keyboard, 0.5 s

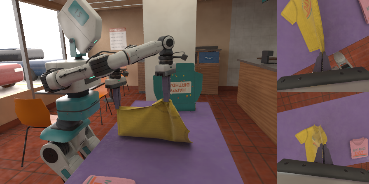R 125 248 871, 1 100 -1, -55 0 -84, 4. L -132 332 1047, 1 100 -1, -55 0 -84, 3. Base. Camera 529, -1 23 97, 100 4 0

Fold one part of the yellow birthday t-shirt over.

R> a29 r48 s14 e12 l2 L> d13 r48 w34 e13 l2 x3
